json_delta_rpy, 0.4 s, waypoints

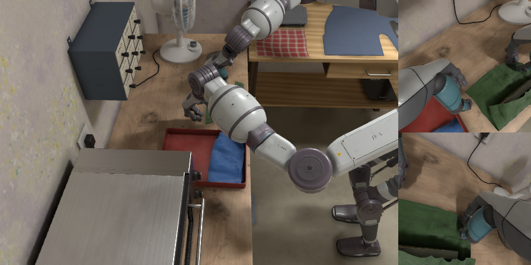R 770 -210 847, -15 4 -99, 94 -30 -15, 20, tips 22 36 153, 30 77 154, 6 76 154. L 801 0 878, -43 -13 -89, -89 24 39, 43, tips 22 -26 153, 30 -90 155, 6 -91 154. Base. Camera 700 984 1855, 9 -67 -74, -100 -9 -4

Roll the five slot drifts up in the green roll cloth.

{"right": {"position": {"x": 4.2, "y": -2.2, "z": 0.6}, "rotation": {"roll": 0.5, "pitch": 2.2, "yaw": 0.0}, "grip": 0.07, "thumb": {"thumb_x": -0.9, "thumb_y": 4.8, "thumb_z": 0.0}, "index": {"index_x": 0.0, "index_y": -7.6, "index_z": 0.1}, "middle": {"middle_x": 0.0, "middle_y": -8.2, "middle_z": 0.0}}, "left": {"position": {"x": -0.1, "y": -0.5, "z": 0.4}, "rotation": {"roll": 0.1, "pitch": -0.2, "yaw": 0.2}, "thumb": {"thumb_x": -0.1, "thumb_y": 0.2, "thumb_z": 0.0}, "index": {"index_x": 0.0, "index_y": -0.2, "index_z": 0.0}, "middle": {"middle_x": 0.0, "middle_y": 0.9, "middle_z": 0.0}}, "base": {"forward": 0.2, "left": -0.1, "turn_left": 0.0}}
